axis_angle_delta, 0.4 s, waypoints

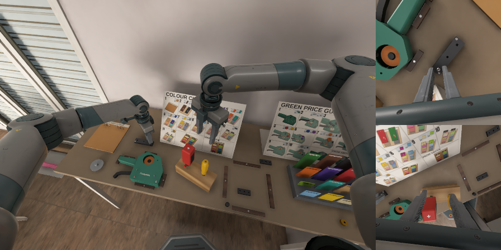R 508 -99 259, 0 0 -100, -78 -62 0, 58. L 660 181 45, -1 0 -100, 87 49 0, 21. Base. Camera 135 -5 762, 65 -4 -76, -6 -100 0

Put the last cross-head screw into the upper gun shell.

right position: -0.1 0.0 0.0
left position: 0.0 0.0 -1.3; gripper: 2.0
base: 0.0 0.0 0.0
